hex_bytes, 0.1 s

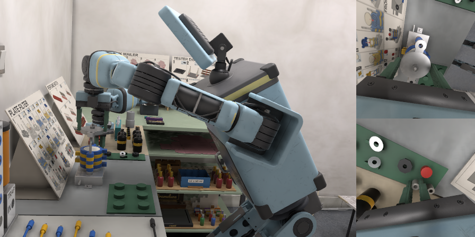R -294 467 1463, 0 100 0, -70 0 -72, 17. L -267 302 1202, 0 100 0, 99 0 14, 75. Base. Camera 484, 2 20 98, 100 -9 0

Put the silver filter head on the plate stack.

800800800800800800EB57FC7FD82E80080080068C800800800
